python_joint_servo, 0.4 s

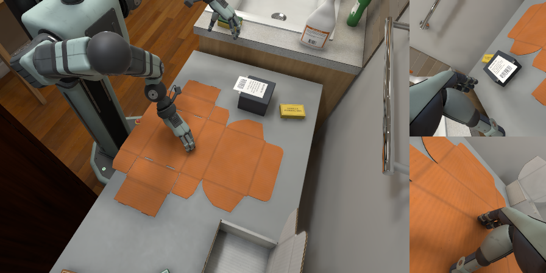R joints 117 1 46 122 69 24 49, 444 -107 13, 3 -2 -100, 92 -38 3, 81, tips 13 -11 103, 18 89 104, 3 90 105, -11 90 102. L joints 170 -19 -26 131 -31 -6 -2, 443 235 223, 0 0 -100, -100 0 0, 81, tips 13 10 103, 18 -89 104, 3 -89 105, -11 -90 102. Torso joints 666. Base. Camera 709 -512 773, -22 49 -84, 91 41 0
right.servo_j([2.047, 0.021, 0.809, 2.130, 1.205, 0.410, 0.853])
right.gripper.move(0.081)
right.move_thumb(0.013, -0.011, 0.103)
right.move_index(0.018, 0.089, 0.104)
right.move_middle(0.003, 0.090, 0.105)
right.move_ring(-0.011, 0.090, 0.102)
left.servo_j([2.964, -0.323, -0.448, 2.293, -0.541, -0.108, -0.034])
left.gripper.move(0.081)
left.move_thumb(0.013, 0.010, 0.103)
left.move_index(0.018, -0.089, 0.104)
left.move_middle(0.003, -0.089, 0.105)
left.move_ring(-0.011, -0.090, 0.102)
torso.move(0.666)
base.move(0.000, 0.000, 0.000)

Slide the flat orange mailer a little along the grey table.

right.servo_j([2.081, 0.033, 0.822, 2.153, 1.198, 0.381, 0.848])
right.move_thumb(0.014, -0.009, 0.103)
right.move_middle(0.004, 0.084, 0.106)
left.servo_j([2.964, -0.323, -0.448, 2.295, -0.541, -0.106, -0.035])
